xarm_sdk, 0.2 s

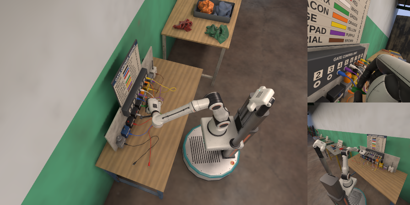R 662 -148 264, 36 -38 -85, -17 -92 34, 0, tips 24 52 154, 26 79 156, 9 64 89, -14 61 80, -31 60 72. Base. Camera 560 721 1819, 2 -50 -87, -100 5 -5
arm.set_servo_cartesian([661.6, -148.4, 264.0, 158.0, -23.1, -1.2])
arm.set_gripper_position(0)
arm.move_thumb(24.4, 51.7, 154.3)
arm.move_index(26.4, 79.3, 156.4)
arm.move_middle(9.1, 63.8, 89.5)
arm.move_ring(-14.1, 60.9, 79.7)
arm.move_little(-31.3, 59.8, 72.1)
base.move(0.0, 0.0, 0.0)

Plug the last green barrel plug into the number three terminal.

arm.set_servo_cartesian([687.8, -162.6, 252.7, 159.3, -25.1, -9.9])
arm.move_thumb(26.2, 61.9, 149.9)
arm.move_index(28.1, 69.0, 150.5)
arm.move_middle(9.1, 63.6, 89.5)
arm.move_ring(-14.2, 61.2, 79.5)
arm.move_little(-30.6, 59.3, 72.5)
base.move(0.0, -0.1, 0.0)
